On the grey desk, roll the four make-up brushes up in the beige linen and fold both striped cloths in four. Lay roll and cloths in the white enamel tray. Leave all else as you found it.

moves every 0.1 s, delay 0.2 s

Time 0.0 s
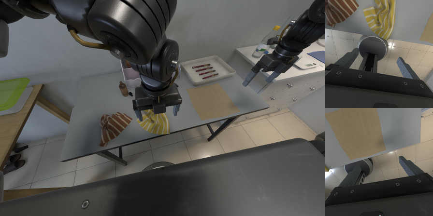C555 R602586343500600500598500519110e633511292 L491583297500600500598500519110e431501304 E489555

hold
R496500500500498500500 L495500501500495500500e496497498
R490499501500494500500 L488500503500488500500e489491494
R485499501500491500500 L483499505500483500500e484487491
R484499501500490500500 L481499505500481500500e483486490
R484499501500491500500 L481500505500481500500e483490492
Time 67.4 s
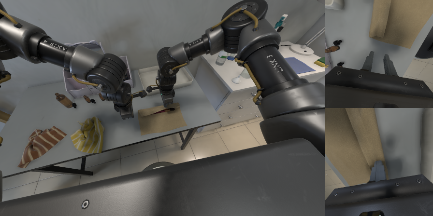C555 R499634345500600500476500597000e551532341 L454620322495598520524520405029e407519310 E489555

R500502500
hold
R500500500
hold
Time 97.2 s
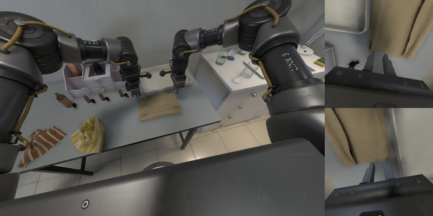C555 R515628369500600501476499597024e564530341 L459628355500600500524500403024e417532316 E489555

R496512508 L501512508
R498512503 L500511502
R499512501 L499511500
R500512501 L500512500
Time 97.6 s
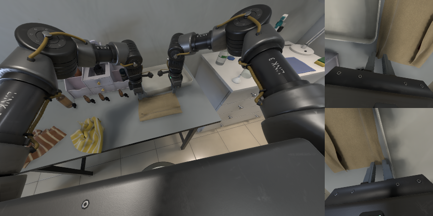C555 R512633374500600500476500597020e557535342 L460633361500600500524499403020e423538317 E489555

R500510501 L500511500
R500508500 L501509500e502502500
R499507499 L500506500e502500500
R500506499 L500505500e503501500
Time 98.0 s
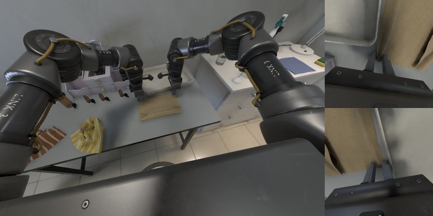C555 R512637375500600500476500597020e556538342 L459638361500600500524500403020e424541317 E489555

Le500504501
hold
hold
hold
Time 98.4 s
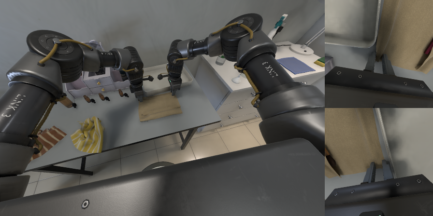C555 R512640375500600500476500597020e556541343 L460640361500600500524500403020e425542318 E489555

R500502500500500500494 L500502499500500500495
R501502499500500500490 L500502498500500500490
R501501498 L500502497
R501501497500500500493 L500502498500500500497
